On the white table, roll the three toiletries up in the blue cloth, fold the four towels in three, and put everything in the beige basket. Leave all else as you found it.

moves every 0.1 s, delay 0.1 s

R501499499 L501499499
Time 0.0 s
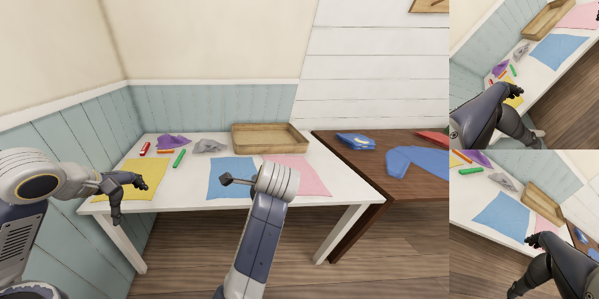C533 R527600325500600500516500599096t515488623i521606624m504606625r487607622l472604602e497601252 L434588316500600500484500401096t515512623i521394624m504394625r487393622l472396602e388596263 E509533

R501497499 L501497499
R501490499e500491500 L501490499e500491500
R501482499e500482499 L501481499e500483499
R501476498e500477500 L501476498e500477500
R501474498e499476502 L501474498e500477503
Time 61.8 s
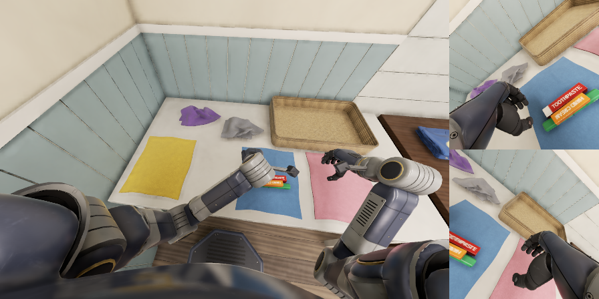C555 R596620310499600503513497599048t515515624i521578626m504578625r488578622l473578610e576625235 L530630318503600502484503401025t515473624i521433626m504433625r487432622l473430610e466624267 E508555

R459513508t500509500i500494500m500495500r500495500l500497500 L465506509502501499500
R458513508501499500500t500503500i500496500m500495500r500495500l500496500 L466506509502502499500
R458513508502498501500t500503500l500497500 L466506509501502499500
R459513509t500502499i500496499m500498499r500498500 L466506509501502499500
R459513509501499501500t501510498i500494499m500497499l500498500 L467505509502502499500
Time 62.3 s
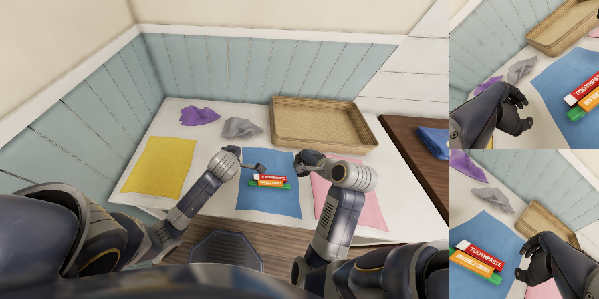C555 R573628316497600506510494599029t515524625i521568626m504568625r488568622l472571609e560628231 L511633324505600504480505402026t515474624i521433626m504433625r487432622l473430610e454627256 E508555

R459513508502499501500t500502500i500498500m500499500 L467505509
R460513507502498500500t500506499i500498499m500498500 L467506509501502500500
R463512507501498500500t499496501i500503500m500501500 L469506508501502499500
R468511507501499501500 L473504507501501499500
R475508505502499501500t500496501i500503501 L479503505501501500500
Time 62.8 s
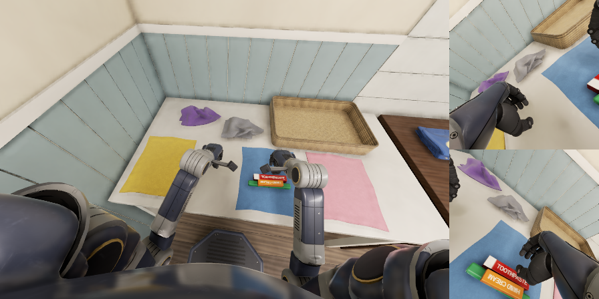C555 R552635321496600508507492599022t515529624i521565625m504567625r488568622l472570609e553628226 L494637330507600506477508403026t515474624i521433626m504433625r487432622l473430610e449628245 E508555

R482506503 L485503503501501500500
R491503501 L492501501
hold
R500499499
hold
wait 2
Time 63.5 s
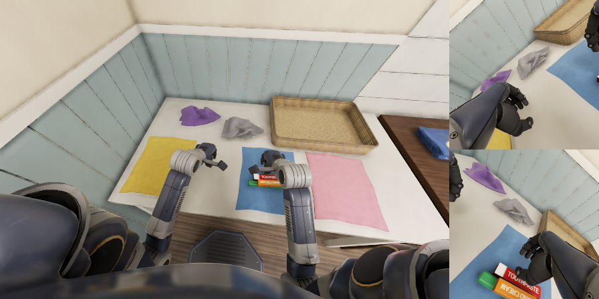C555 R545637323496599509507491599026t515526624i521567625m504567625r488568622l472570609e552627225 L488638331507599507476509403026t515474624i521433626m504433625r487432622l473430610e449628242 E508555

L501500499
hold
hold
L500499499
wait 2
B498498500
B491491500
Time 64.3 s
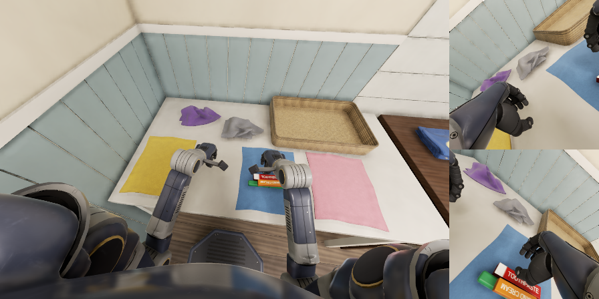C555 R545637323496599509507491599026t515526624i521567625m504567625r488568622l472570609e552627225 L489638331507599507476509403026t515474624i521433626m504433625r487432622l473430610e449628242 E508555

B481481501
B472472501
B465465501
B460460501
B458458501
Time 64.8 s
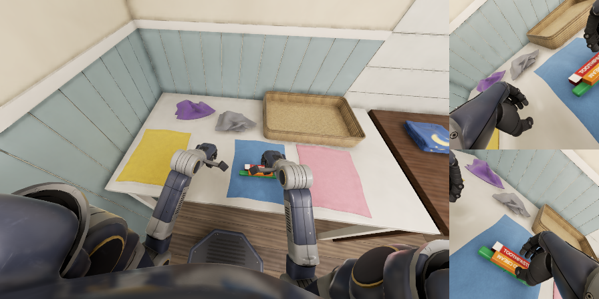C555 R545637322496599509507491599026t515526624i521567625m504567625r488568622l472570609e550627227 L489637331507599507476509403026t515474624i521433626m504433625r487432622l473430610e447628244 E508555

B459459501
B463462501
B468468501
B475476501
B484484500
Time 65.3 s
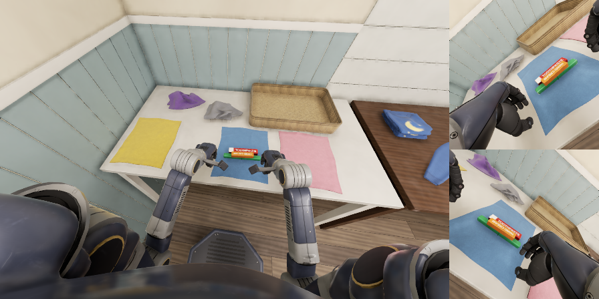C555 R545637323495599510507491599026t515526624i521567625m504567625r488568622l472570609e551628226 L488637332507599507476509403026t515474624i521433626m504433625r487432622l473430610e448628243 E508555

hold
hold
hold
hold
hold
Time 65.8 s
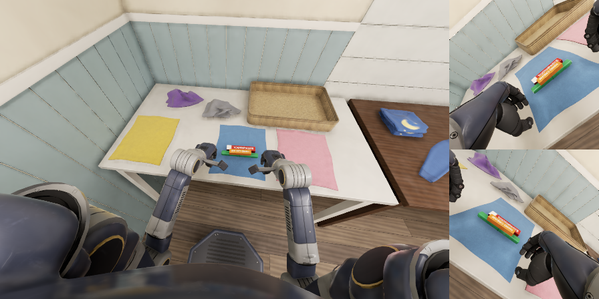C555 R545637322496600509507491599026t515526624i521567625m504567625r488568622l472570609e553627224 L489638331508599507476509403026t515474624i521433626m504433625r487432622l473430610e449628241 E508555

hold
R501505497 L502505497
R501512497 L502511497
R501517496500500499500 L502516496500500501500
R501520495 L503519495
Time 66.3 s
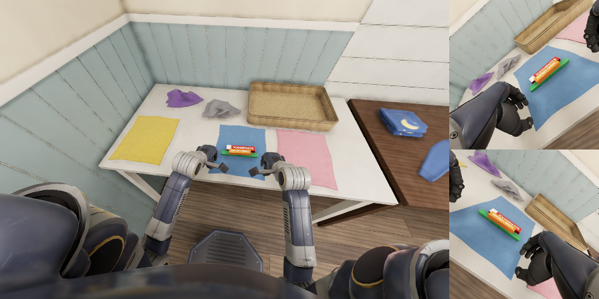C555 R546642321496600509507491599026t515526624i521567625m504567625r488568622l472570609e546626221 L489642330507600507476508403026t515474624i521433626m504433625r487432622l473430610e448627239 E508555

R501521496 L503521495501499501500
R501521497 L502520496
R500520498500500499500 L501519498
R500517499 L500517499
R500513499 L500514499
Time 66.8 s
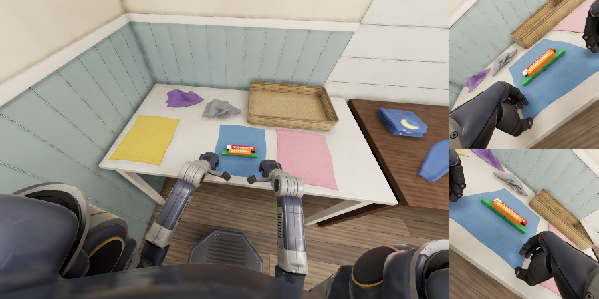C555 R546653321497600509506491599026t515526624i521567625m504567625r488568622l472570609e540624216 L490652329506600508477509403026t515474624i521433626m504433625r487432622l473430610e446626234 E508555

R499509499 L500509499
R500504499 L500504499
R500501499
hold
hold
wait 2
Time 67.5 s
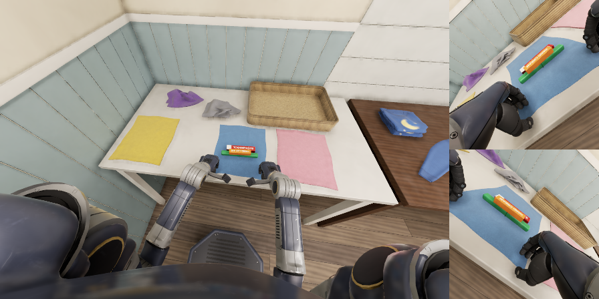C555 R546656321497600509506491599026t515526624i521567625m504567625r488568622l472570609e538624215 L490656329506600508477509403026t515474624i521433626m504433625r487432622l473430610e445626233 E508555

R500500500 L499501499
R499502501 L499503501
R499503502 L499504501500501501500
R499503501 L499504500
hold
hold
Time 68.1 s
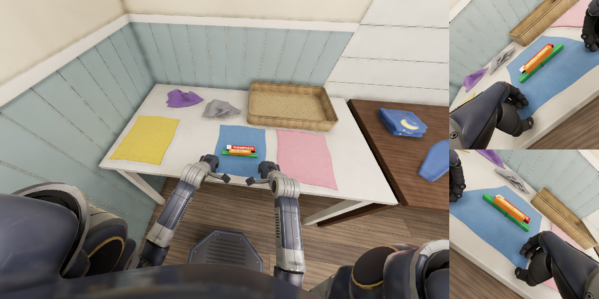C555 R546657322497600509506491599027t515525624i521567625m504567625r488568622l472570609e539624216 L490657330505600508476509403026t516474624i521433626m504433625r487432622l473430610e445626234 E508555

Rt501501500 Lt499500500
L500503500
R500503500
Rt501502500
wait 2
R500503500499500500500 L499503500499499500500t499500501
R500504501498500500500 L499504501497499500500
R500504501496500501500 L500504501496500501500
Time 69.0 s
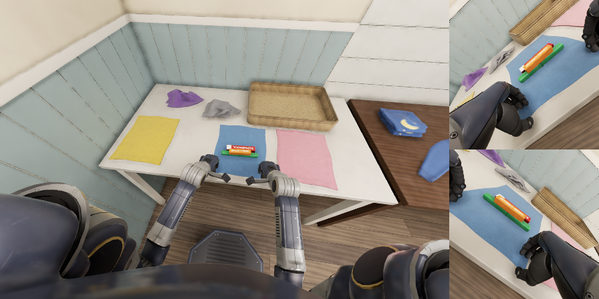C555 R546657322497600507506493600026t515526624i521567625m504567625r488568622l472570609e540625217 L490657330505600506476507403026t515473625i521433626m504433625r487432622l473430610e446627235 E508555

R500504501495500501500t501502500 L500504501496500502500t498500500
R500503501497500500500 L500504500497500501500
Rt502501500 Lt498501500
hold
hold
hold
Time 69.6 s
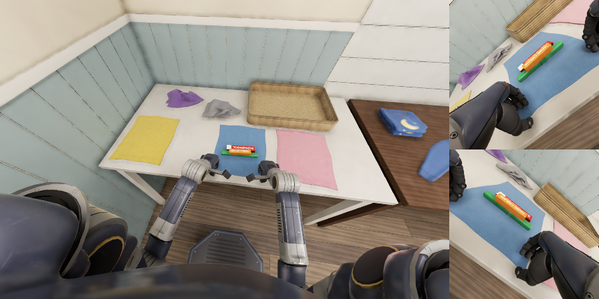C555 R546657322496600502506498600026t515526624i521567625m504567625r488568622l472570609e544626219 L490657330504600501476502403026t515474625i521433626m504433625r487432622l473430610e447627237 E508555

Lt499501500
hold
R499503500
hold
R499503500498501500500 L499504500498500501500
R499504501495501500500 L499505500495500502500t499501500
R500504501495500500500 L499506500495500502500
R500504499497500500500t500500499m500501501 L499505499
Rt499499500 Lt501500500
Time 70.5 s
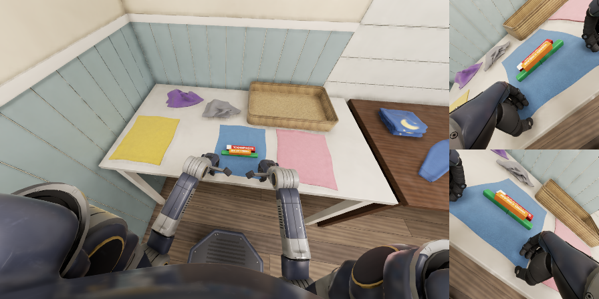C555 R546657322496600498507503600024t516527624i521566625m504566624r488568622l472570609e548627222 L490657330503600497476498403025t514474625i521434625m504434624r487432622l473430610e448627240 E508555

Li500498500m501498501
Ri500502501
R500504499 Li501498501
Rm500502502 L499504498m500498502
Ri500502500
hold
R500505499498500500500t500505500i500495500m500496501r500495500l500495500 L500505499498500501500t500494500i500505500m499504500r500506500l500505500
Ri500495500 L500506499497500501500m499505500
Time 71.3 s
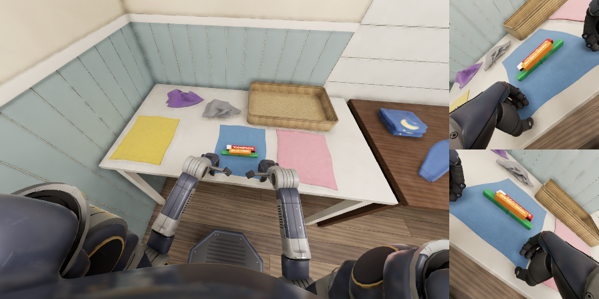C555 R546657322496600498507502600026t515526624i521567625m504566625r488568622l472570609e548627223 L490657330503600497476498403026t515474625i521433626m505433625r487432622l473430610e448627240 E508555

Rt500505500i500495500m500496500r500495500l500495500 Lt500495500i500506500m500505500r500506500l500506500
Rt500504500i500495500m500496500r500494500l500494500 L499505497t500495500i500505500m500504500r500506499l500506500
R500504497498500500500t499504500i500495500m500496500r500495500l500494500 Lt500495500i500505500m500504500r500506500l500506500
Rt499504500i500495500m500496501r500494500l500494500 L499504497t500495500i500505500m500504500r500506500l500506500
R500503498t500504500i500495500m500496501r500494500l500494500 L499504497t500495500i500505500m500504501r500505500l500506500
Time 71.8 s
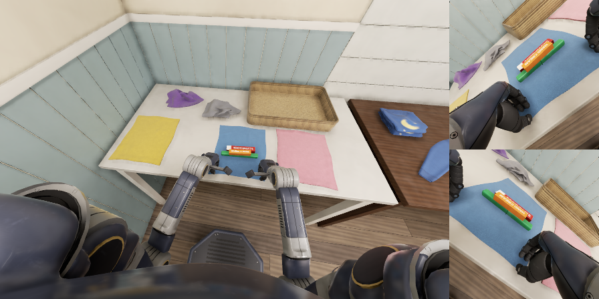C555 R546657322497600497507503600011t515533624i521560625m504559625r488559622l472561609e549627223 L490657331502600496476497403011t515466625i521441626m504440625r487442622l472439610e448628241 E508555

Rt500505500i500495500m500496500r500494500l500494500 Lt500495500i500505500m500504501r500506500l500506500
R500504498t500505500i500494500m500495500r500494500l501494500 Lt500495500i500506500m500505500r500506500l500506500
Rt500505500i500494500m500496500r500494500l501494500 Lt500495500i500506500m500505500r500506500l500506499
Rt500505500i500494499m500496500r500495500 Lt500494500i500506499m500505500l500505499
Rt500506500i500495499m500496501 Lt500494499m500505500
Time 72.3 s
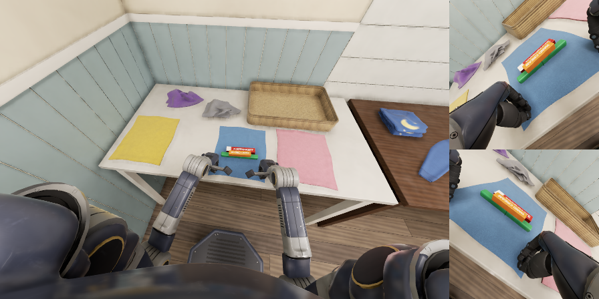C555 R546657322497600497507504600000t515540625i521552626m504552625r487550622l472552610e550627223 L490657331502600495476496403000t515459625i522448626m504448625r487451622l472448610e448628241 E508555

Rt500506500m500496501 Li499503499m499500500
Rt500505499i500497499m499500500 Lt501487495i498509497m500502499
R500503498t502516495i499491497m500496498 Lt502477490i498515494m501504497
Rt503527489i498486494m501493497 Lt504471485i498518492m501507496
Rt504533485i497482492m501491496 Lt504472486
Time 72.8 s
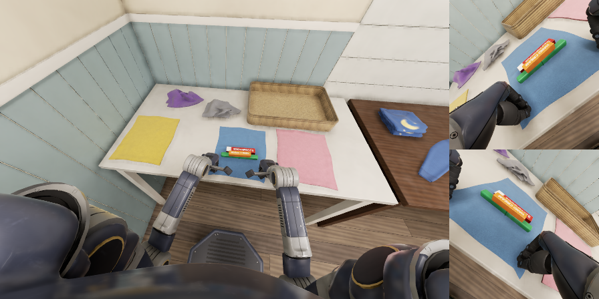C555 R545657322497600496507504600000t514543625i522550626m504548625r487547622l473549610e550627224 L490657330502600495476495403000t514454624i524451625m504451624r487453622l472451609e448628242 E508555

hold
hold
hold
R501499499 L499499499
R501496499 L499496499
R500493499 L500494499
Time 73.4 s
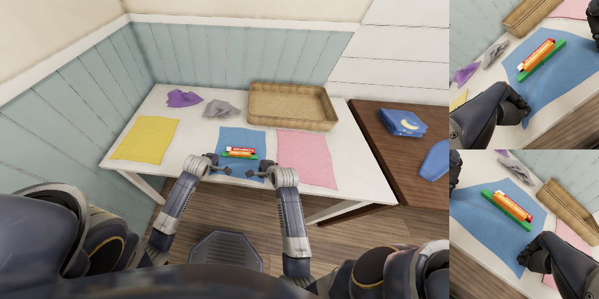C555 R546657321497600496507505600000t514547624i522550626m504547625r487547622l473549610e550627224 L490657330502600494476495403000t513453623i521451625m504451625r487453622l472451609e448628242 E508555

R500492499 L500492499501500499500
R500492499501499500500 L500491499
R500493499 L499493499
R500496499t501496500i499500500m500503500r500504500l500504500 L500495499
hold
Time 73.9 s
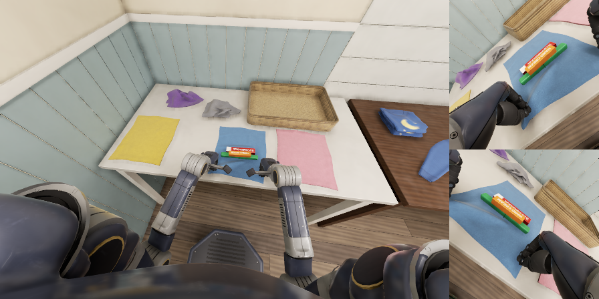C555 R546653321497600496506504600000t514547624i522550626m504547625r487547622l473549610e551627224 L490653330503600495476496403000t513453623i521451625m504450625r487453622l472451609e448628242 E508555

hold
Rt501503499i499497499m500501500
Rt501503499
Ri500498499
hold
hold
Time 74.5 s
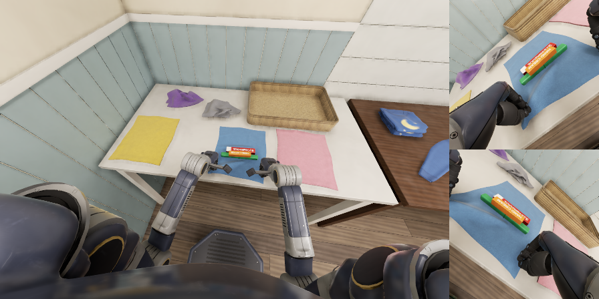C555 R546653321497600496506504600000t514543624i522551626m504550625r487551622l473553610e551627224 L490653330503600495476496403000t513453623i521451625m504450625r487453622l472451609e449628242 E508555

Rt501503499
hold
hold
hold
Rt501503499
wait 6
Ri500498499
hold
Rm501499500
hold
R499499499t500500499i500499500m500501500r500502500l500501500
R497500499501500500500t500492500i500507501m500508501r500508500l499508500
R496501499503500499500t500483500i501512500m500515501r500514500l499514500
R496501498503501499500t500481501i500514500m500512500l499514500
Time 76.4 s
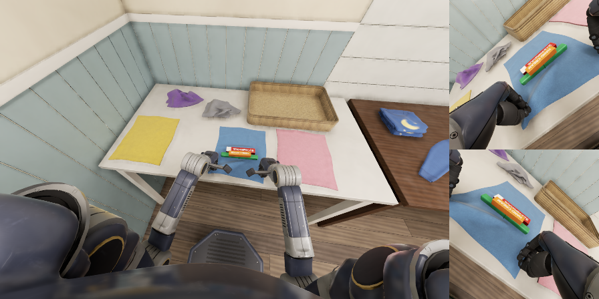C555 R545653321497600497506503600000t514542624i522553626m504552625r487554622l472555610e551627224 L490653330503600495476496403000t513453623i521451625m504450625r487453622l472451609e448628242 E508555

Rt500487500i499513499m500512499r500508499l501510500
R499500499501500500500i499508500m500507500r500507500l501506500
Rr500505500
Ri499501500
Rt501501501i499499500
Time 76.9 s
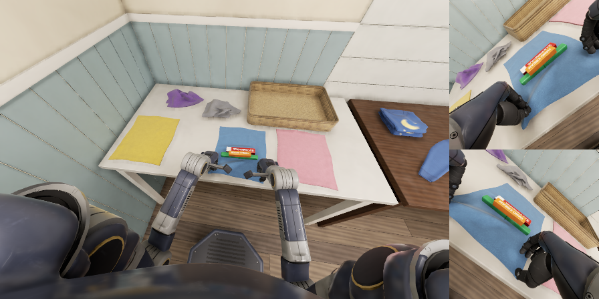C555 R544653321497600500507500600031t514524624i522570626m504569625r487569622l473571610e548627222 L490653330503600495476496403000t513453623i521451625m504450625r487453622l472451609e449628242 E508555

hold
hold
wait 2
R500502499
R500506499500500499500
R500509499
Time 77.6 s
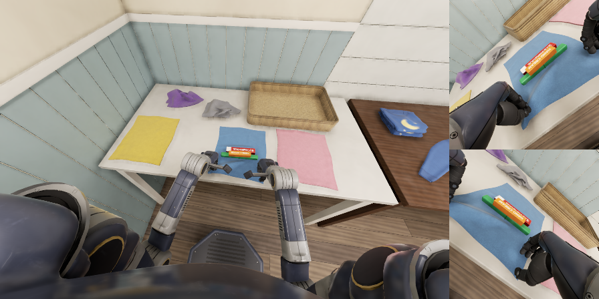C555 R544654321497600500507500600030t515525625i521569626m504569626r487570622l473572610e548627221 L490653330503600495476496403000t513453623i521451625m504450625r487453622l472451609e449628242 E508555

R500510499
R500508499
R500506498
R500505499500500500500
R500504499
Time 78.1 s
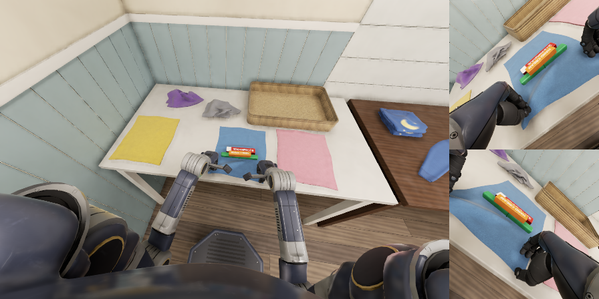C555 R544657322498600500507500600030t515525625i521569626m504569625r487570622l473572610e546626221 L490653330503600495476496403000t513453623i521451625m504450625r487453622l472451609e449628242 E508555

Rt500500499
R500503499
Ri500500499
Rt499500500
hold
Ri500501500r500497500l500498500
Rt500504500i500498500m500499500r500494500l500495500
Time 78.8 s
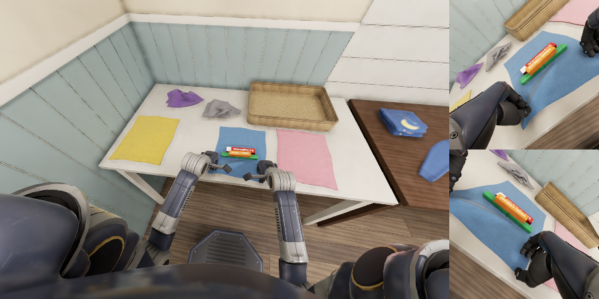C555 R544657322499600501507499600029t515524624i521569625m504569625r487570622l473572610e546626220 L490653330503600495476496403000t513453623i521451625m504450625r487453622l472451609e449628242 E508555

Rt501512497i500494499m500497499
R500504498t502521494i500489498m500494498
Rt502524492i499487497m500492498r500498500l500498499
Rr500498500l500497500
R500502498499500500500t501510497i500493498m500495500r500497500l500496500
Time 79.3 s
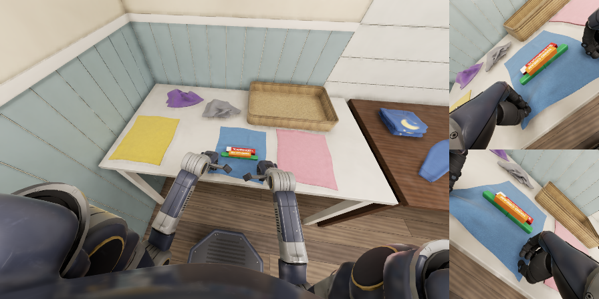C555 R544657321498600501507499600002t517544619i521559623m504563623r487564622l472566609e546626220 L490653330503600495476496403000t513453623i521451625m504450625r487453622l472451609e449628242 E508555

R500499499500500500500t498485507i501505503m500502503r500496500
Rt498487507i501503503m500500503r500495500l500494500
Rt499491505i500501502m500499502r500495500l500494500
Rt500501502i500497501m500497501r500494500l500494500
R500502499t500503500i500495500m500496500r500494500l500494500
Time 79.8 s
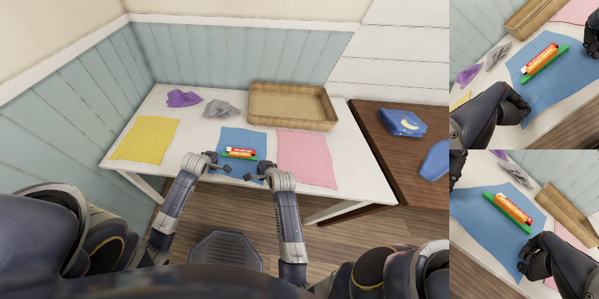C555 R544657321499600501507499600007t515537624i521559625m504559625r487558622l472559610e546626220 L490653330503600495476496403000t513453623i521451625m504450625r487453622l472451609e449628242 E508555

Rt500504500i500495500m500495500r500494500l500494500
Rt500505500i500494500m500495500r500494500l500494500
Rt500505500i500494500m500495500r500495500
Rt500506500i500493499m500495500
Rt500506499i500494498m500495500
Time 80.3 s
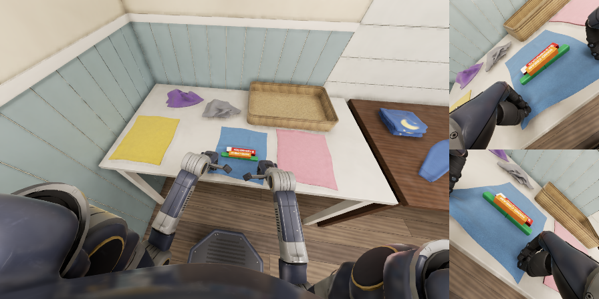C555 R544657322498600501507499600000t515541625i521553626m504553625r487549622l472550610e546626220 L490653330503600495476496403000t513453623i521451625m504450625r487453622l472451609e449628242 E508555

Rt500507498m500499499
Rt502516494i499490496m500497498
Rt503527488i498484493m500495496
Rt504530485i497482492m501493496
hold
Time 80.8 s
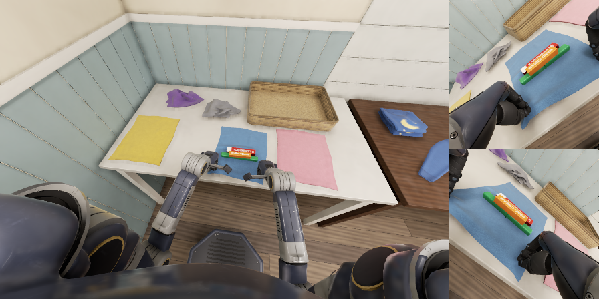C555 R544657322498600501506499600000t513545624i519551626m504550625r487547622l472550610e546626220 L490653330503600495476496403000t513453623i521451625m504450625r487453622l472451609e449628242 E508555

hold
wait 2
Rt504526487
R499504499499500500500
hold
hold
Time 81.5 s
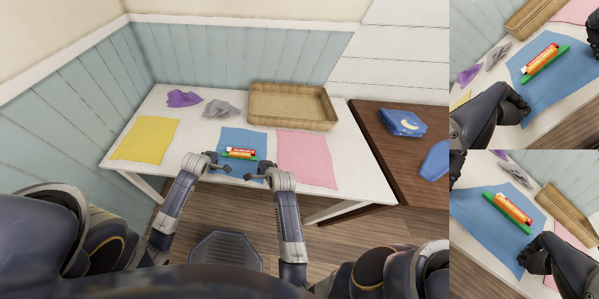C555 R544657322499600501507499600000t514546624i522550626m505550625r487547622l472550610e546626220 L490653330503600495476496403000t513453623i521451625m504450625r487453622l472451609e449628242 E508555

hold
R499503498
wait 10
R499499499
R499495499499499501500
R500492499499499501500
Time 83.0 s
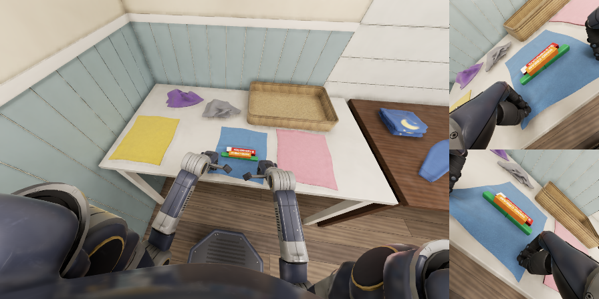C555 R544657322498600500506500600000t514546624i522550626m505550625r487547622l472550610e547626220 L490653330503600495476496403000t513453623i521451625m504450625r487453622l472451609e449628242 E508555

R501490499l501499500
hold
Rt502505498i499495498m499498500r500502500l500501500
Ri499496498r500504500l500504500
R500499499t502507497i499495498m499498499
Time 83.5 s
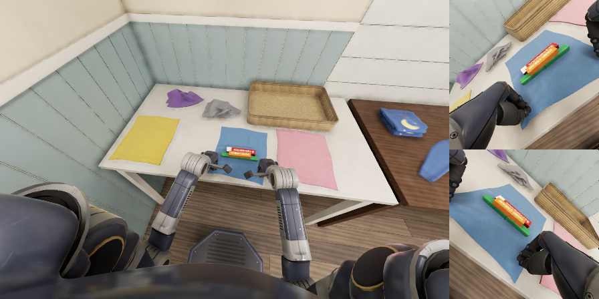C555 R544654321498600499506501600000t514545624i522551626m504550625r487548622l472549610e549627222 L490653330503600495476496403000t513453623i521451625m504450625r487453622l472451609e449628242 E508555

Rt502511496i498493497m500497498
Rt502512496i498492497
Rt501507497i499494498m500499499
Rt501501499i500498499m501500500
Rt501500499i501498499m501500500
Rt501501499i500498499m500499500
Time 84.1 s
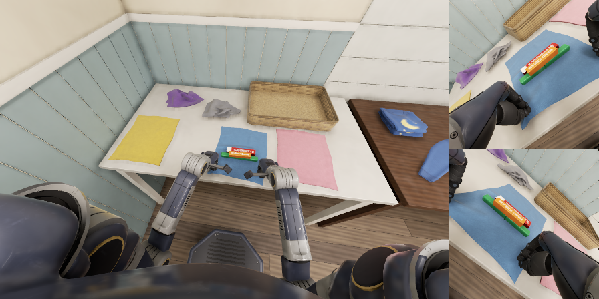C555 R544654321498600499506501600000t514543624i521552626m504550625r487551622l472553610e549627222 L490653330503600495476496403000t513453623i521451625m504450625r487453622l472451609e449628242 E508555

Rt501503499i500497499
R499500499501500500500t500500499i499500500m499502500r500502500l500503500
R499500499503501499500t500490501i501510502m500508501r500511500l499509500
R499499499504501499500t500480501i500518501m499518501r500515500l499518500
R499499498504500500500t500479501i500519500m500520501r500518500l500514500
R499499498503500500500m500514500r500511500l501509500
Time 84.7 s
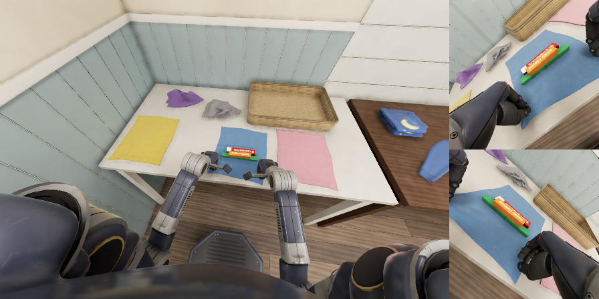C555 R544654321499600503507497600019t514530625i522565627m503563626r487563622l471566610e545626219 L490653330503600495476496403000t513453623i521451625m504450625r487453622l472451609e449628242 E508555

Ri500505499r500507500l501506499
Ri500501499m501502499
Rt501500500
Rt501501500i499500500
hold
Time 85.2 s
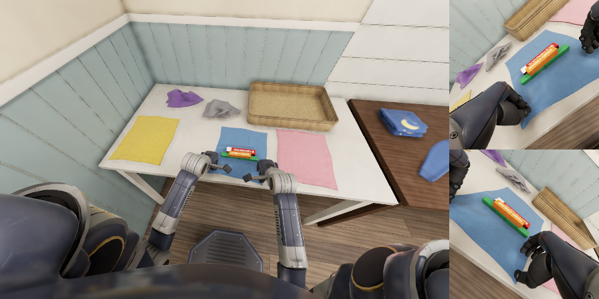C555 R544654321499600505507495600037t515521624i521573626m504573625r487573622l472574609e544626218 L490653330503600495476496403000t513453623i521451625m504450625r487453622l472451609e449628242 E508555

hold
R500501500
R500504500
R500507500
R500509499
R500508499
